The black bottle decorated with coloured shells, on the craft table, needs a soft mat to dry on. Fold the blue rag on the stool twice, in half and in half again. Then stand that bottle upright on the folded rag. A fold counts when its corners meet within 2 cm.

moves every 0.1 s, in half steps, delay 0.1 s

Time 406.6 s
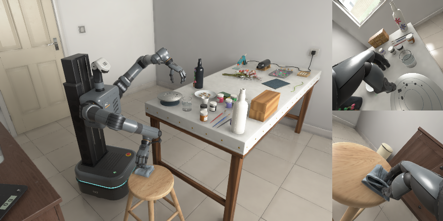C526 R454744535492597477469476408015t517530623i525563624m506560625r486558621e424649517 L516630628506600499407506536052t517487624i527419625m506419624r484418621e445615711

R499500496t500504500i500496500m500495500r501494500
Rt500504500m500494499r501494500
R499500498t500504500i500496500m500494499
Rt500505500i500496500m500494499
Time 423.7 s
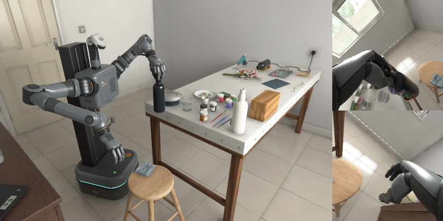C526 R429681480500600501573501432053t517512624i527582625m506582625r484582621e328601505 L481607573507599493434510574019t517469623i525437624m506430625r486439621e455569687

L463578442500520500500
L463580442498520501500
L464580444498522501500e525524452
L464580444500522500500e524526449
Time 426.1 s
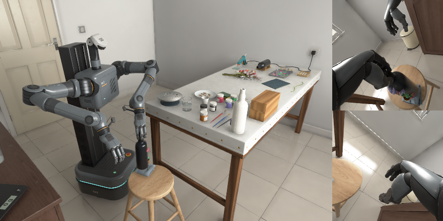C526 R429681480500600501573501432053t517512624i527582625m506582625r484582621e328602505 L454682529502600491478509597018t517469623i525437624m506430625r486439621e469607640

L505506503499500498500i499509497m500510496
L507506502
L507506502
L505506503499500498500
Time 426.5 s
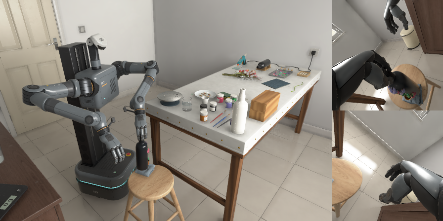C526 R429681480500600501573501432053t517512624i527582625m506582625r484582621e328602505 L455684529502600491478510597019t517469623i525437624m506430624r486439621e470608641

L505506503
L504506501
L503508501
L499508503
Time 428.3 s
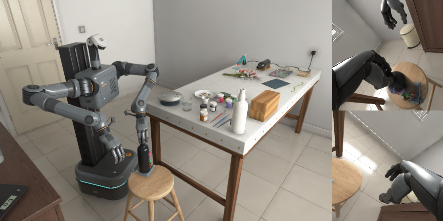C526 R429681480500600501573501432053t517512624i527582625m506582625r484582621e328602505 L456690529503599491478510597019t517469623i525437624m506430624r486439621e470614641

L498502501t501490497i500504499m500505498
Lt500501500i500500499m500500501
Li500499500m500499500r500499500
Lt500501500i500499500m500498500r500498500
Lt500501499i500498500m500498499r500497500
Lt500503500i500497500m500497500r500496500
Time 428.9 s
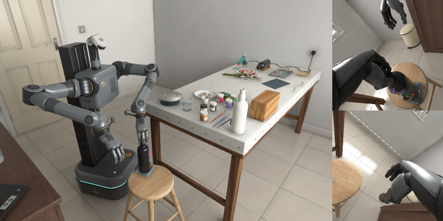C526 R429681480500600501573501432053t517512624i527582625m506582625r484582621e328602505 L456690529503599491478510597023t516472624i525435624m506428624r486437621e470614641

Lt500512500i501489500m500491500r499489500
Lt500516500i501484500m500486500r499485500
Li501487500m500490500
L500498500m500496500r499491500
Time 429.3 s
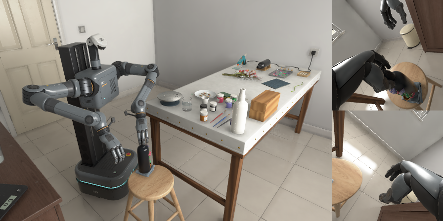C526 R429681480500600501573501432053t517512624i527582625m506582625r484582621e328602505 L456690529503600491478510597046t516483623i526422624m506418624r485425621e470614641

Lm500502500
Lt501500500i500501500m500504500r500498500
L500492500t501504500i500497500m500499500r500495500
L500482500
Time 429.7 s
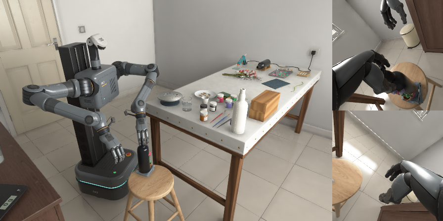C526 R429681480500600501573501432053t517512624i527582625m506582625r484582621e328602505 L456690529503600491478510597053t517488623i527419624m506418624r484419621e470614641

L501466502
L501448502i500498500
L501438502
L501438504e496448508
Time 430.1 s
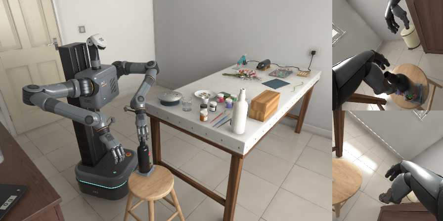C526 R429681480500600501573501432053t517512624i527582625m506582625r484582621e328602505 L456683530503599490478510597059t517491623i527416624m506415624r484415621e470609642

L509436516e498446520
L520434531e499442538
L526438544
L530442549
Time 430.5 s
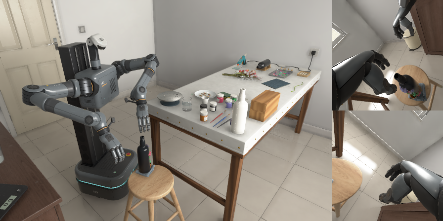C526 R429681480500600501573501432053t517512624i527582625m506582625r484582621e328602505 L459668534503599490478510597060t517492623i527415624m506415624r484415621e470598647

L526454542
L517470528
L509486514
hold
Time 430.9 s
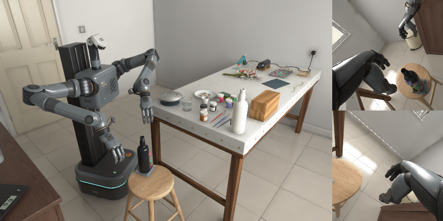C526 R429681481500600501573501432053t517512624i527582625m506582625r484582621e328602505 L463659542503599490478510597060t517492623i527415624m506415624r484415621e470590657

hold
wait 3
L500498500
hold
hold
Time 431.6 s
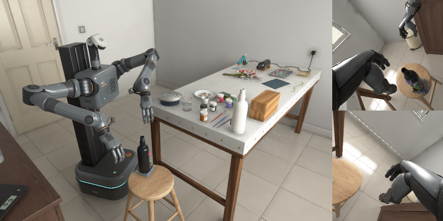C526 R429681480500600501573501432053t517512624i527582625m506582625r484582621e328602505 L464659542503599491479510597060t517492623i527415624m506415624r484415621e470590657

hold
hold
hold
hold
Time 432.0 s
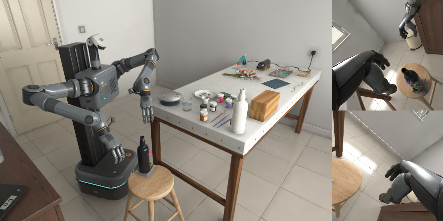C526 R429681480500600501573501432053t517512624i527582625m506582625r484582621e328602505 L464659542503599491478510597060t517492623i527415624m506415624r484415621e470590657

hold
hold
hold
hold
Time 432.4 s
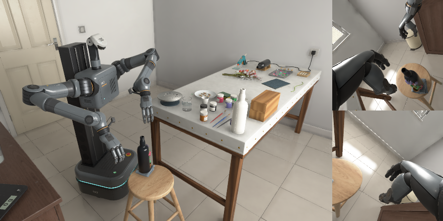C526 R429681480500600501573501432053t517512624i527582625m506582625r484582621e328602505 L464659542503599491478510597060t517492623i527415624m506415624r484415621e469590657

done
